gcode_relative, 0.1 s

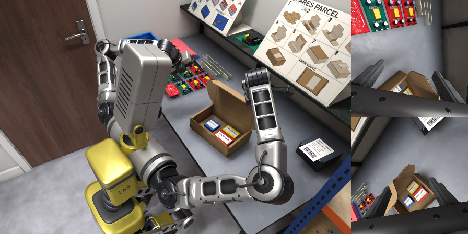R 459 -196 281, 49 8 -87, -52 -77 -37, 80. L 461 199 213, 60 -11 -79, 63 -54 56, 100. Base. Camera -149 -515 876, 41 57 -71, 80 -60 -3

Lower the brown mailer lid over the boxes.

T1 G91 G1 X6.1 Y-3.9 Z-4.0 A2.7 B-0.8 C-2.9 S105.4
T2 G91 G1 X5.9 Y-2.7 Z3.0 A-2.7 B-1.1 C3.1 S99.8
